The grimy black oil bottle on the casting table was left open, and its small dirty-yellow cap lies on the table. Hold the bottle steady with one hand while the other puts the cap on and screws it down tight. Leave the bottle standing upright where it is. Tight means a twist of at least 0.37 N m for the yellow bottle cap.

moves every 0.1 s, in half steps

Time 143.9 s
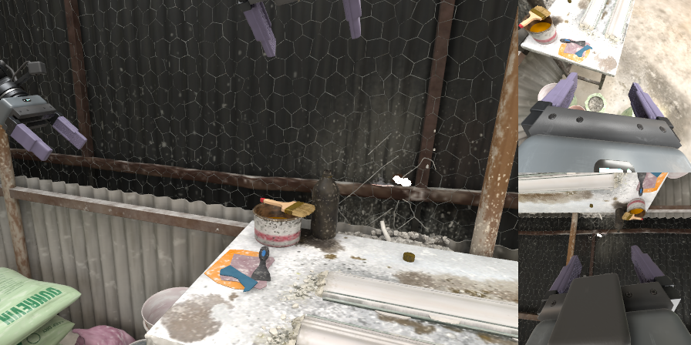C516 R519493374535566566406521529094e501414260 L405543433575565488483501402094e294506399

hold
B503499500
B509498500
B519496500
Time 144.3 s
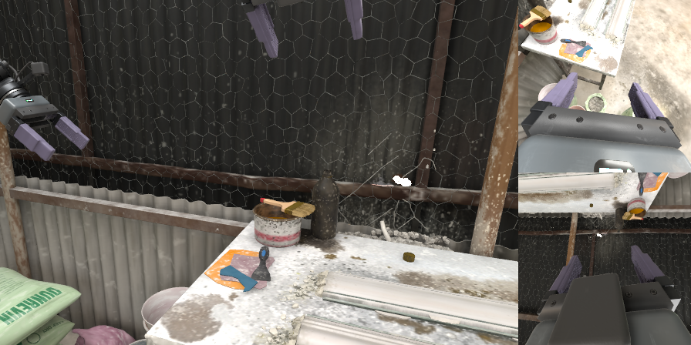C516 R520493376535566566406521529094e502414261 L407543435575565487483501401094e295506401

B528494499
B537492499
B544490499
B551489499
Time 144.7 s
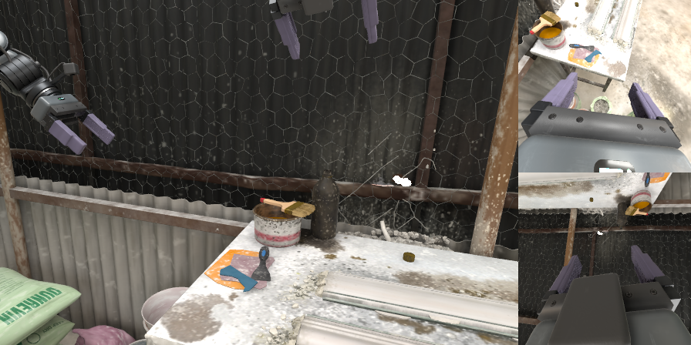C516 R530493391535566566407521529094e510414274 L416543450575565487483501402094e303506415

B556488499
B561487499
B563486499
B565485499
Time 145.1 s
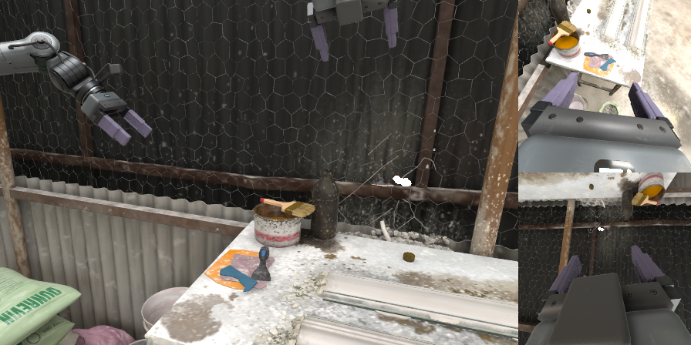C516 R545493414535566566407521529094e524414297 L431543474575565487482501402094e318506438

B565485499
B564486499
B561487499
B557487499
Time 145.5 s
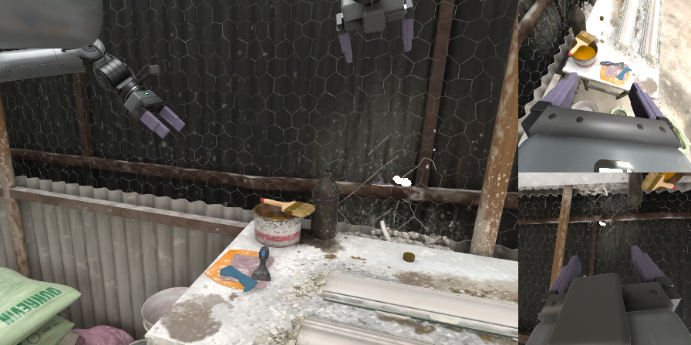C516 R560493439536566566407521530094e539414322 L447543499575565487482501402094e334506463

B553488499
B547490499
B539491499
B531493499
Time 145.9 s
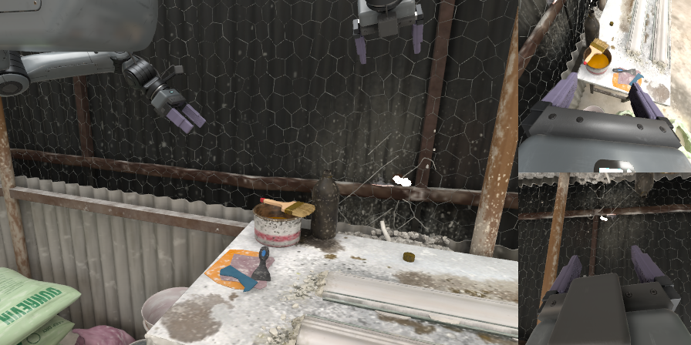C516 R571493455536566566407521530094e551414340 L458542516575565487482501402094e345506482

B523496500
B514499500
hold
hold
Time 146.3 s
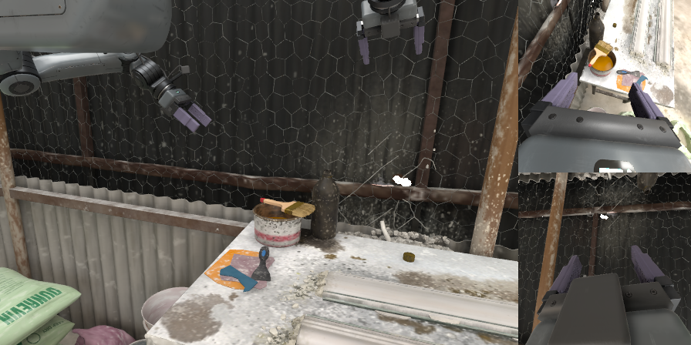C516 R573493460536566566407521530094e554414346 L461543521575565487481501402094e349506489

hold
hold
hold
hold
R503502500500498497500 L504500499
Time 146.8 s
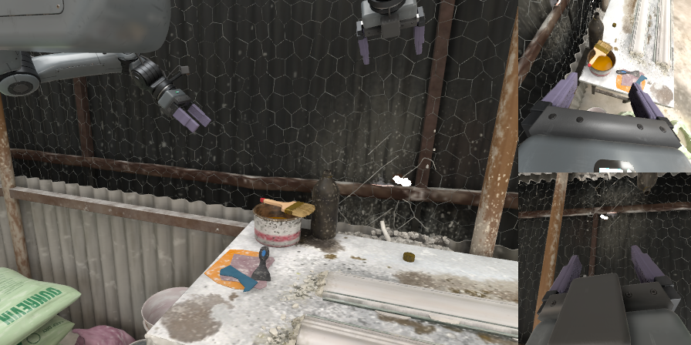C516 R573493459536566566407521530094e554414346 L460543520575565487481501402094e349506488

R517516510503492488500 L522494497500494497500
R530530518505486477500 L543488491502488496500
R537538520499484471500 L560486487502484496500
R538544519493484470500 L567484487501482494500
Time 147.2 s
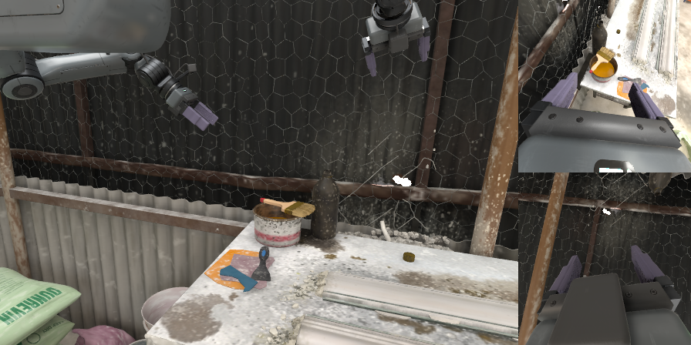C516 R579499463539560570409534522094e559421347 L469540519577563493489502401094e352509488

R536548519487484475500 L570482487501482492500
R532548517481484477500 L570482487501482492500
R530548515478484479500 L570482487501482492500
R528548515474484481500 L570480487501482492500
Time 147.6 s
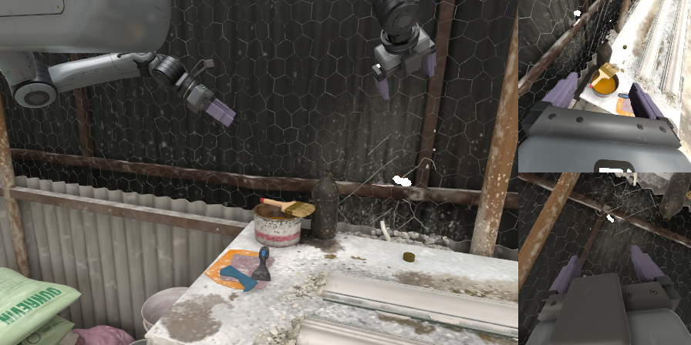C516 R586509467542562567415552505094e565430353 L485537516581558504503503400094e361513486

R524548513472484485500 L570480487501482492500
R523546511472484488500 L570482487501482492500e552524483
R523544511472484488500 L568482486501482492500
R523542511472484488500 L568482486503482490500
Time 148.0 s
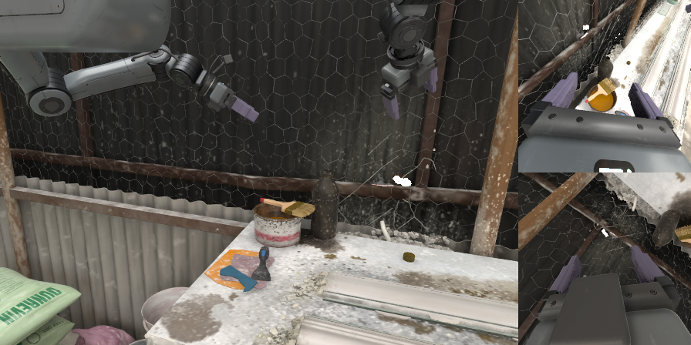C516 R592520469541571558422560482094e571443359 L500532513583553516517503402094e372518483

R521542509470484489500 L570480487503482490500
R522544507470484492500 L568482486500482490500
R523544508470484492500 L568482486500482490500
R520544510471482491500 L568480486502482489500
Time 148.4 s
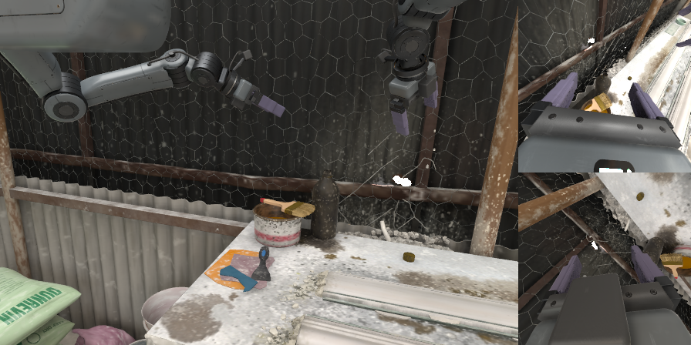C516 R596528471539579547429558462094e573471365 L514529510584548527529503404094e384520480

R519544513473482493500 L568480488502484489500e556506482
R523544511473480493500 L567480487502484489500e557502484
R524544513474478491500 L562482487503484490500e555494488
R524542513477480492500 L555482488503486490500e549488490
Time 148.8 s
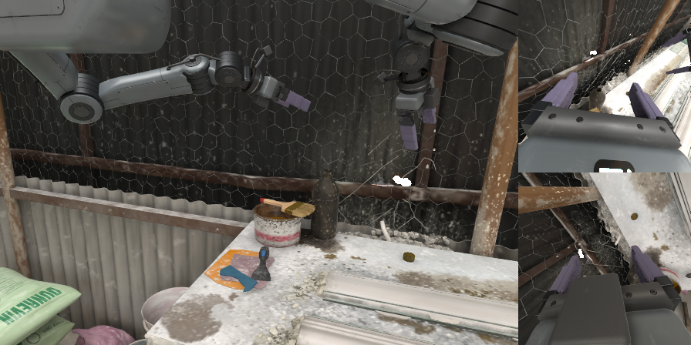C516 R602540474537586534441551437094e571484377 L531524507583540539542501409094e397520476

R515526507485488496500 L533490494
R504508502 L510498497500498497500
R500502500499500498500
hold
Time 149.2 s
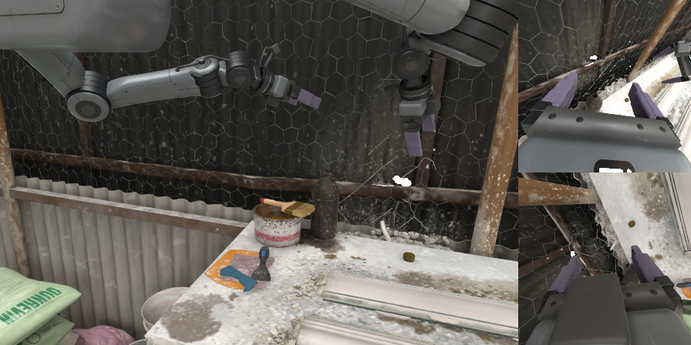C516 R603543475537588530446547430094e570486381 L535523506583537542546500411094e401519475

R500498500
hold
R500504500e503498498 L498504501e500506500
R500514500e503506498 L498514501e500514500
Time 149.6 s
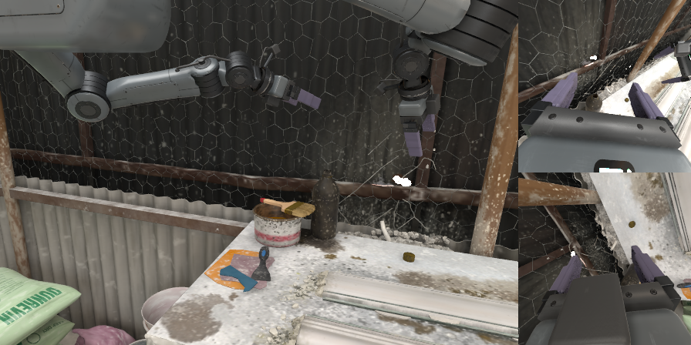C516 R603543475538587530446547430094e571486381 L535523506583537542546500411094e401520475

R500522500e502522499 L500524500e500522500
R499532498e499532498 L500530500e503532500
R500540500e499538498 L500536500e501538502
R500546500e499542498 L500546500e500540500
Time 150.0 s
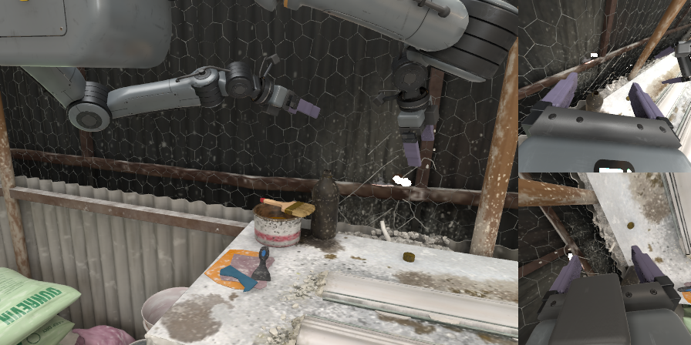C516 R604551475538587530446547430094e571492380 L535530506583537542546500411094e401526475

R500548500e499542498 L500550500e499540498
R500544500e499540498 L500546500e500540500
R500538500e500540500 L500538500e500540500
R500538500e500538500 L500536500e500540500
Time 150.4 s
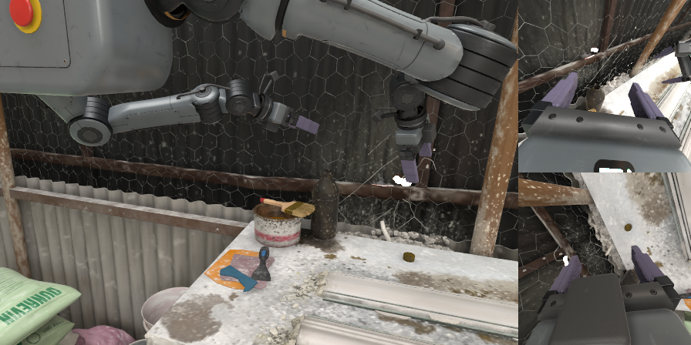C516 R604560475538587530446547430094e571501380 L535540506583537542546500411094e400535475

R500540500e500538500 L502540499e500540500
R500540500e500540500 L500542497e500540500
R500538500e500540500 L500538500e500540500
R500540500e500540500 L500540500e500540500
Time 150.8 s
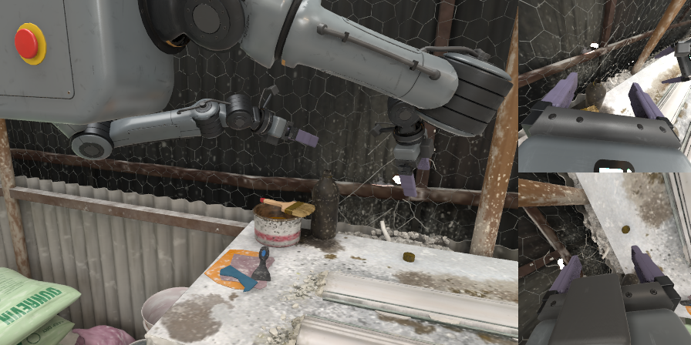C516 R604568475538587530446547430094e571510380 L535548506583537542546500411094e400544475

R500540500e500540500 L500540500e500540500
R500538500e500540500 L500536500e500540500
R500540500e500540500 L500538500e500540500
R500538500e500540500 L500540500e500540500
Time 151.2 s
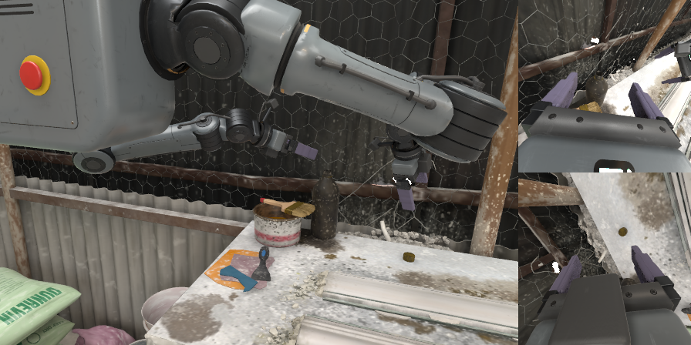C516 R604578475538587530446548430094e571519380 L535558506583537542546500411094e400553475

R500540500e500540500 L500542500e500540500
R500542500e500540500 L500542500e500540500
R500538500e500540500 L500538500e500540500
R500536500e500540500 L500536500e500540500
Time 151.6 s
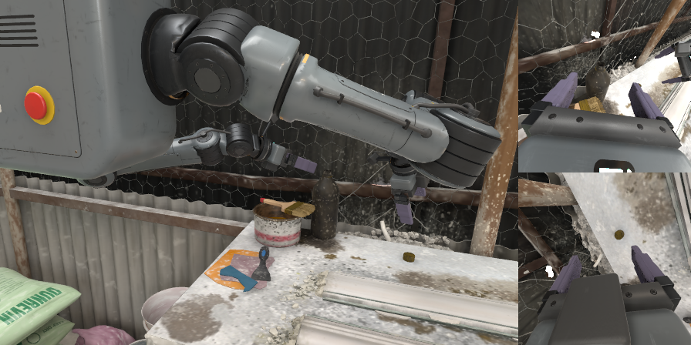C516 R604587475538587530446547430094e571528380 L535567506583537542546500411094e400562475

R500540500e500540500 L500540500e500540500
R500542500e500540500 L500540500e500540500
R500540500e500540500 L500540500e500540500
R500540500e500540500 L500540500e500540500
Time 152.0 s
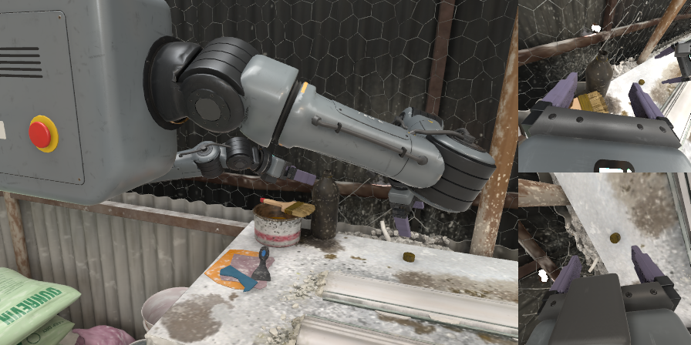C516 R604596475538587530446547430094e571537380 L535576506583537542546500411094e400571475

R500538500e500540500 L500540500e500540500
R500538500e500540500 L500538500e500540500
R500536500e500538500 L500534500e501538502
R500528500e501536502 L500528500e501538502
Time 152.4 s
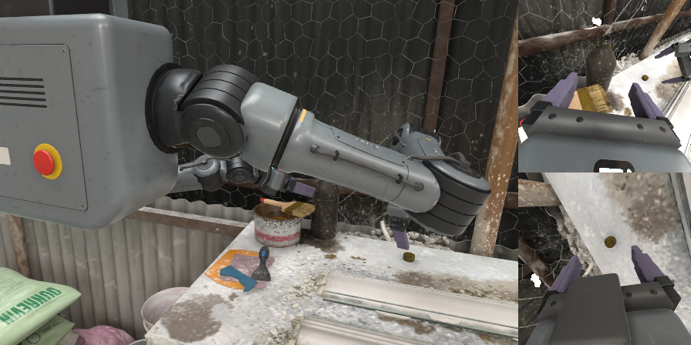C516 R604605475538587530446547430094e571546380 L535584506583537542546500411094e400580475

R500518500e501526502 L500520500e501528502
R500510500
hold
R500502500
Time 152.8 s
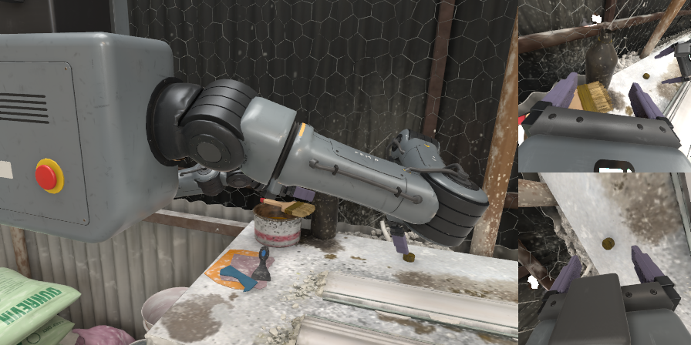C516 R604607475538587530446548431094e571549380 L535587506583537542546500411094e401583476

hold
hold
R501504502498500501493 L502504503
R507514510491498511500 L518510514
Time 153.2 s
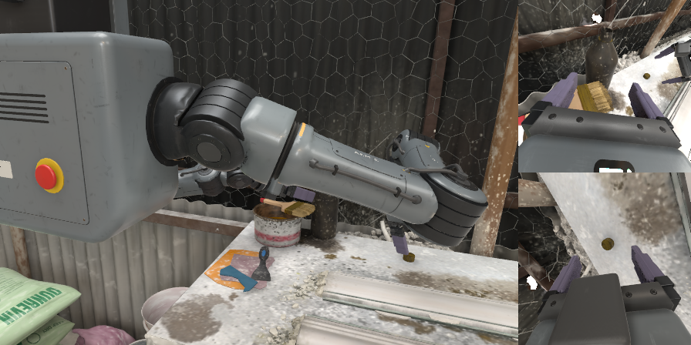C516 R604608475536589529446545430094e571550381 L535588506583537542546500411094e401583476

R513526518482496520500e498502566 L535518529502498496500
R515530521480494524500e496492581 L550520538504498495500
R513528518479494522500e492488582 L554520538504500495500
R507526513483496517500e490488571 L544516527502500496500
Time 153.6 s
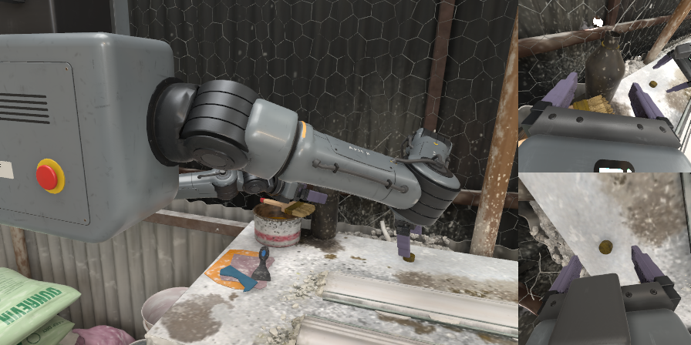C516 R607614479519597517443525422092e570549397 L546592514583534544546500411094e410579475

R501522509488496514500e491486553 L531512520500500497500
R496524508489496513493e497468547 L528508515500500497500
R502520506491498511500e501450546 L528508515500498497500
R502520503491498511493e497450551 L525506514
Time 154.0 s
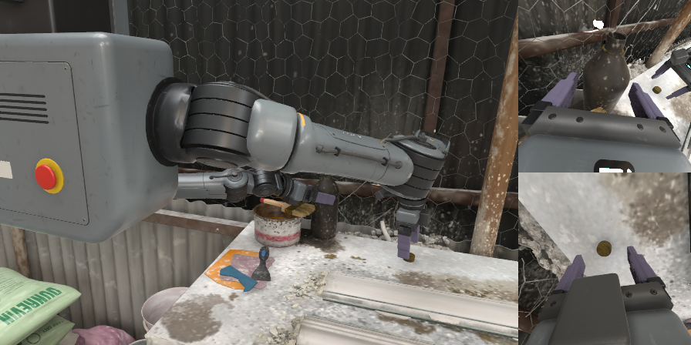C516 R607619481509599509443513419074e569542409 L552594518584532545547500412094e417575474

R504520499488498511500e486452556 L520504510
R499526498488498511493e479462567 L514504510
R502522499488498511500e465472572 L514504510
R507518500493498507493e468486562 L520502510502500499500
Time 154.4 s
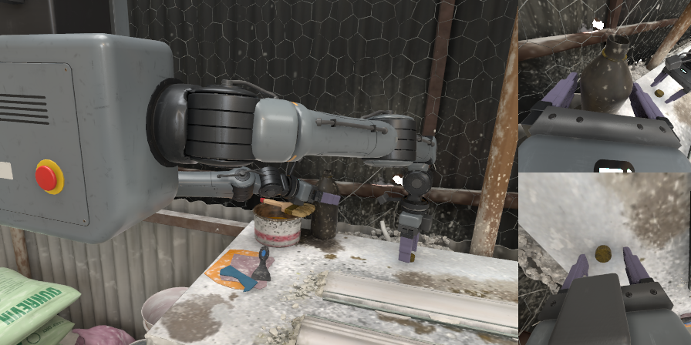C516 R607624481501600501443502418060e564534424 L556594520584531545547500412094e422572473

R508520501e476504539 L523500511
R503520498497500500493e485508520 L515500507
L504502502
R497504500500500500496
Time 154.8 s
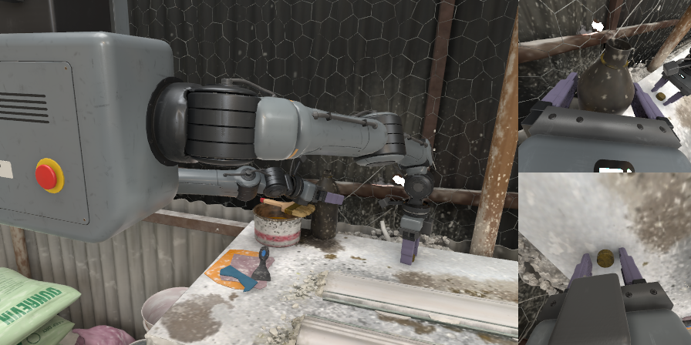C516 R608627481500600500443500418048e560534429 L559594521584531545547500412094e426569471

R500500500500500500493 L500500500500500500493
R502500499500500500493
R500500500500500500493 L500500500
R499502498500500500493
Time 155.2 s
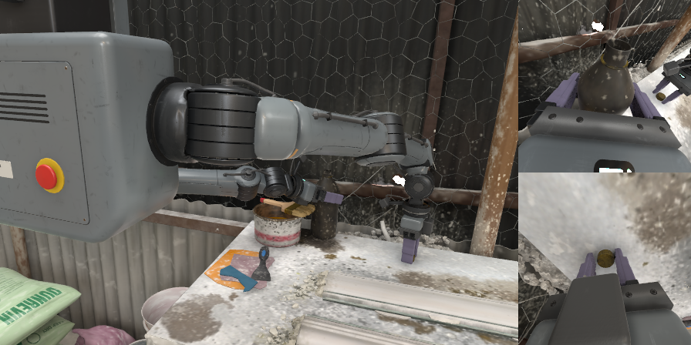C516 R608627481500600500443500418034e560534429 L559594521584531545547500412087e426569471

R498502501500500500493 L499500498500500500493
R500500500500500500493
R500500500500500500493 L500500500500500500493
hold
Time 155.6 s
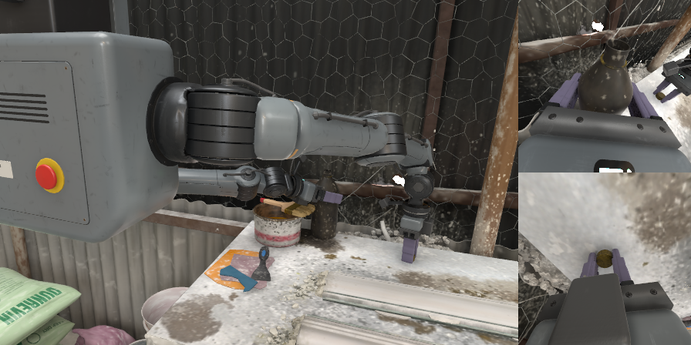C516 R608627481500600500443501418029e561534429 L559594521584531545547500412081e426569471

hold
R500500500500500500493
R500500500500500500504 L500500500500500500493
L500500500500500500504
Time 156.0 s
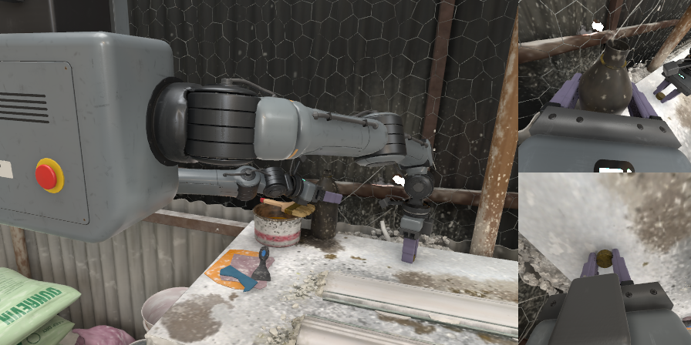C516 R608627481500600500443501418029e560534429 L559594521584531545547500412079e426569472

hold
L500500500500500500504
hold
hold
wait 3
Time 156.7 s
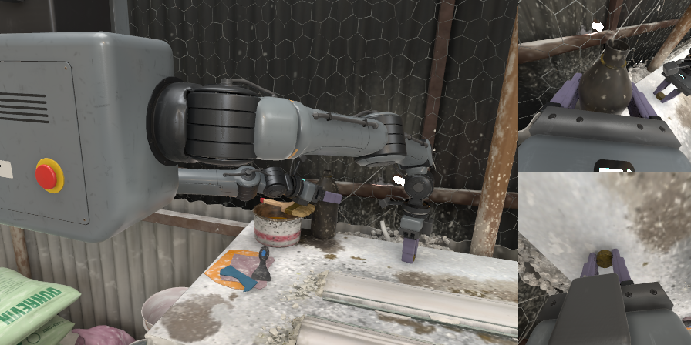C516 R608627481500600500443501418029e560534429 L559594521584531545547500412079e426569472

R500468503505498494490
R499432506511496487500
R500410510519496482500e555442402
R490408517522496479500e540448405
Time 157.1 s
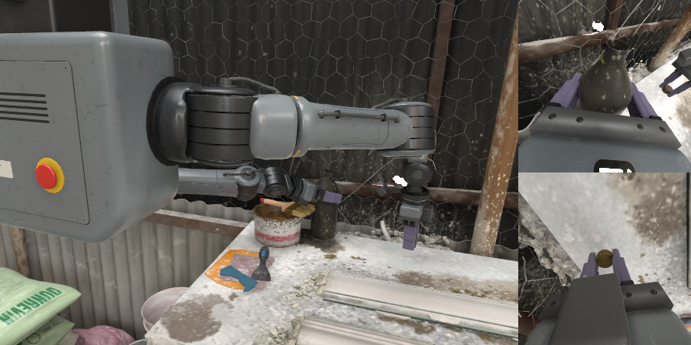C516 R608614483509599509446512417029e569525414 L559594521584531545547501412079e426569472

R477406523524496478500e528460416
R471404528523494481500e518472436
R463406534520492486500e509474457
R455412540516494491500e502474486
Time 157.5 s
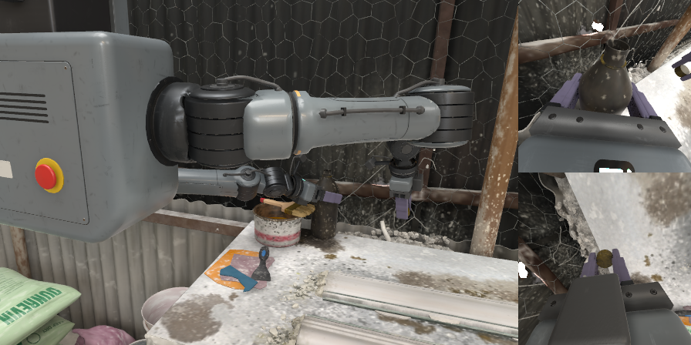C516 R602593489523594526453534419029e574518399 L559594521584531545547501412079e426569472

R447418543511494495500
R439424546506492498500
R433434548500494503500
R426442551494494509500e475448562
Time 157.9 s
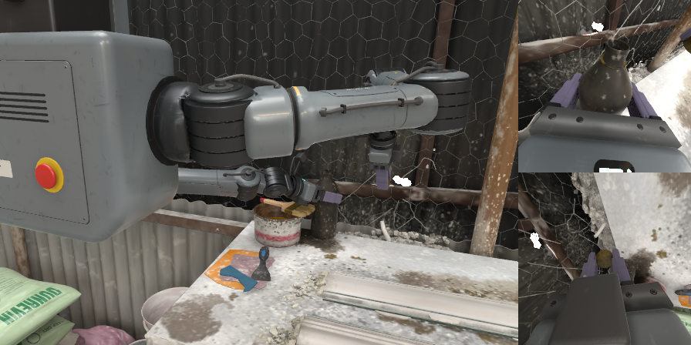C516 R589576498523592532457539419029e572512404 L559594521584531545547501412079e426569471

R421452551487494512500e461430580
R420458550480494514500e446426593
R414470552476494517500e428430606
R414480549471494518500e408440615
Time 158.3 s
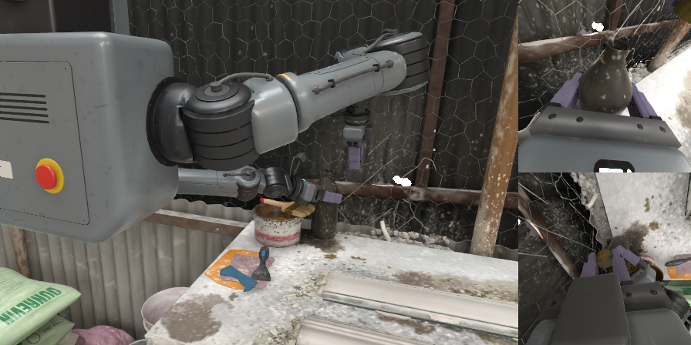C516 R570567510511597520457522412029e561497424 L559594521584531545547500412079e426569471

R424488545472496515500e399460609
R435496536475496513500e396480599
R454500525483496510500e420494570
R474500516492498506500e452500539
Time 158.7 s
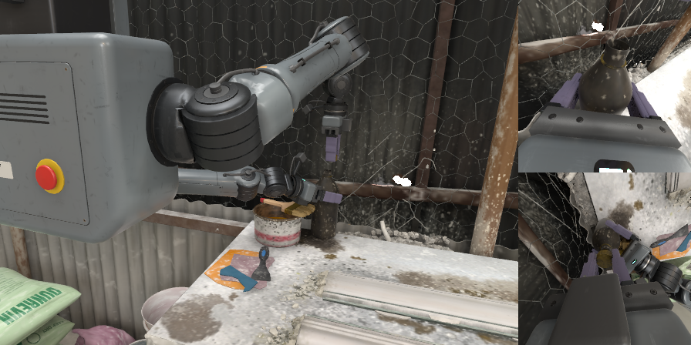C516 R556565518501600502459502409029e540491445 L559594522584531545547500412079e426569472

R489500505497500502500e479496515 L500500500498500501500
Re491496504
hold
hold
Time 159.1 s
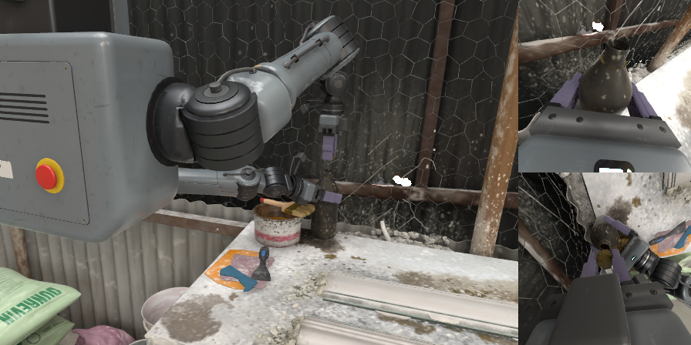C516 R555565519500600500459500409029e537491447 L559594522584531545547500412079e426569472

R498522501e503502500
R496540501e507506500
R497540500e509510499
R500530500
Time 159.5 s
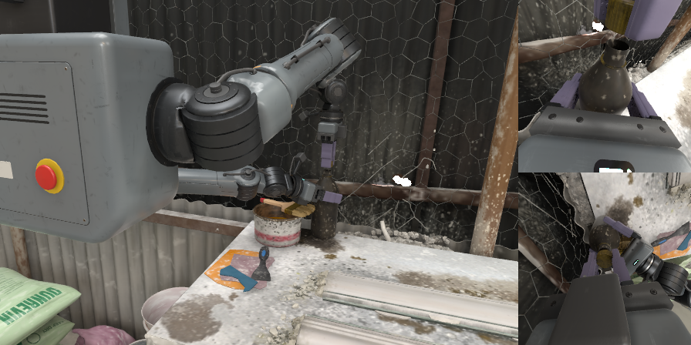C516 R554572519500600500459500409029e538492446 L559594522584531545547500412079e426569472

R500524500
R500518500
R500516500
R500514500500506500500
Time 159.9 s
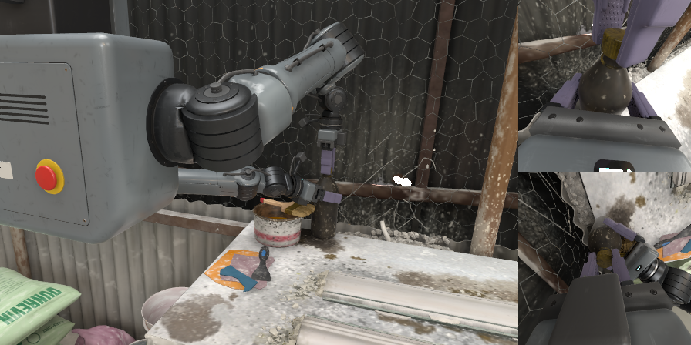C516 R554576519500600500459500409029e539494446 L559594522584531545547500412079e426569472

R500508500500544500500
R497506500500582500500
R499506498500600500500e505514504
R500506500500602500500
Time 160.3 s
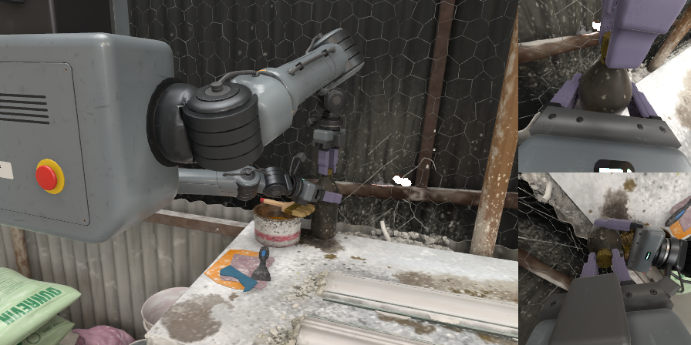C516 R554576519500600500419500441029e540496447 L559594522584531545547500412079e426569472

R500506500500602500500e503506500
R499506498500604500500e500498500
R497506500500604500500
R500506500500604500500e502504499
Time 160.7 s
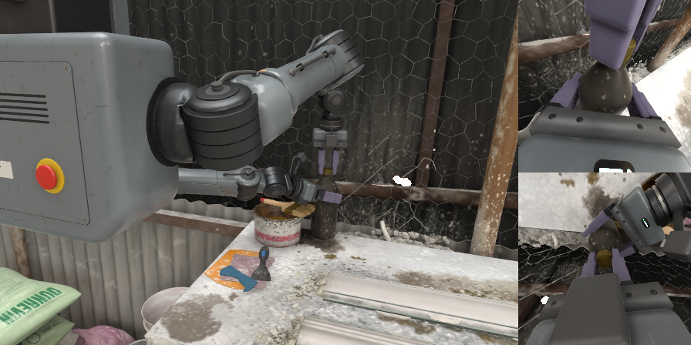C516 R554576519500600500401500515029e540497447 L559594522584531545547500412079e426569472

R500506500500604500500e500496497
R497506500500602500500
R497506500500602500500e503504498
R500506500500604500500e500498497
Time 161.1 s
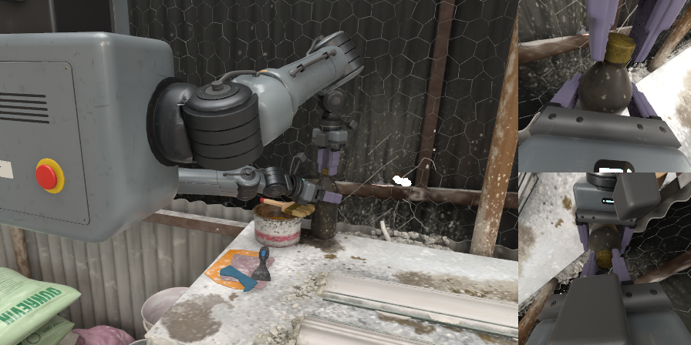C516 R554577519500600500441500580029e540497447 L559594522584531545547500412079e426569472

R498506501500604500500
R498506501500604500500e503504498
R500506500502602499500e504494495
R499506498502602499500
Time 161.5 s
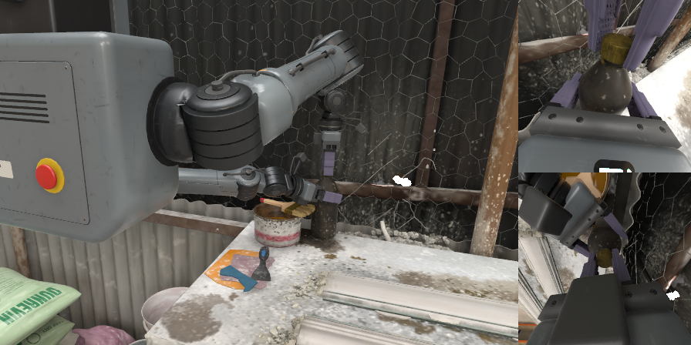C516 R554577519500600499515500599029e540497447 L559594522584531545547500412079e426569472

R498506501500604500500e502504499
R498506501500604500500e500498497
R498506501502602499500
R500506500502602499500e504504499
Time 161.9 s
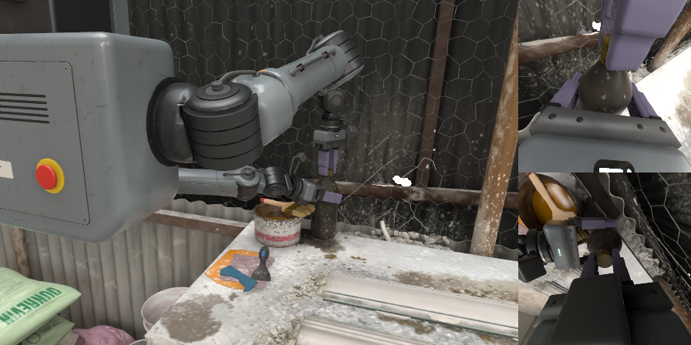C516 R554577519500600500580500560029e540498447 L559594522584531545547500412079e426569472

R500506500500604500500e499496498 L502500499
R498506501500604500500
R498506501502604499500e504504499
R500506500502604499500e503496498
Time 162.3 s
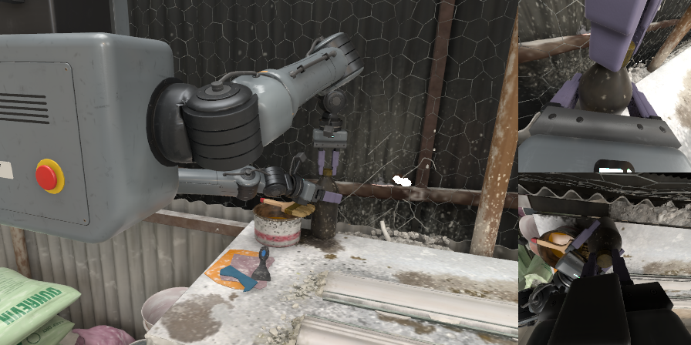C516 R554577519500600500599500486029e540498447 L559594522584531544547500412079e426569472

R500506500500604500500
R500506500500598500500e502512503
R499506498500564500500
hold
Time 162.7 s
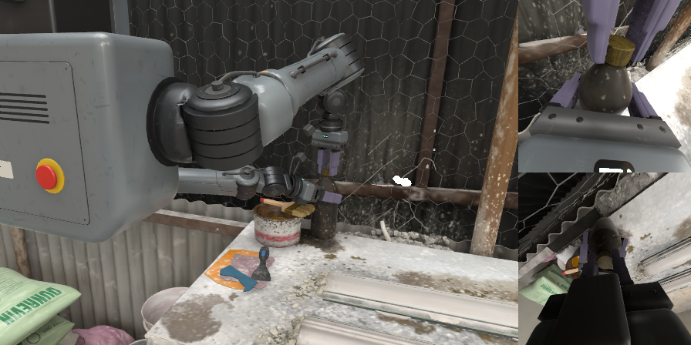C516 R555577519501600500572500431029e541498447 L559594521585531543545500411079e425569472

hold
hold
R496504498498506501531 L500500500500494500515
hold
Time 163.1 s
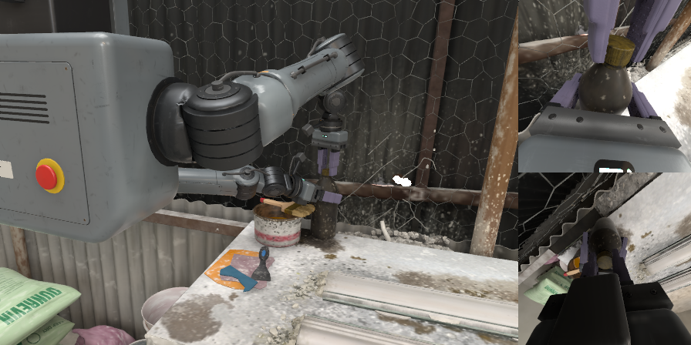C516 R555577519501600500571499430029e540498447 L559594521585531543545500411079e425569472

hold
R499504498 L500502500498496501500
hold
hold
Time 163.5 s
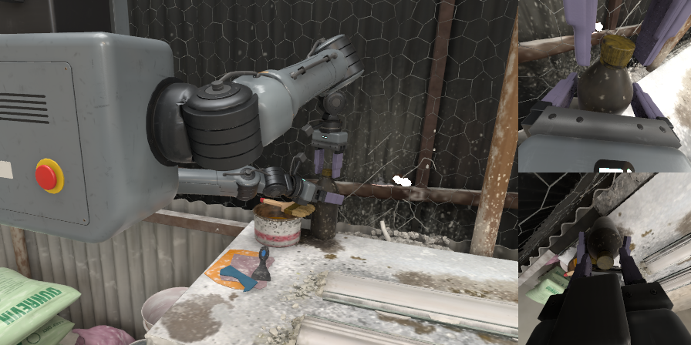C516 R554578519500600499570499428059e540499447 L559594521584531544547500411094e426569472

hold
hold
R500486497503498498500 L492498496
R501460494508494494500 L476494487
